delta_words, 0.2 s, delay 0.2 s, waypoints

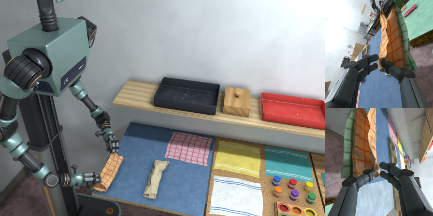R -301 1132 994, 81 44 38, 52 -85 -13, 3, tips 0 -11 145, 12 9 147, -12 9 146. L -250 1134 1211, 39 36 -85, -51 85 12, 2, tips 0 10 145, 12 -9 146, -12 -9 146. Base. Camera 1975, 1 56 83, 100 -2 0

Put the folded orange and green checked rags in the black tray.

R left 6 up 3 near 26 tipaway 0 open 20t500492501i500509500m500509500 L right 7 up 2 away 26 tipaway 0 open 21t500509500i500491500m500491500 B499499500
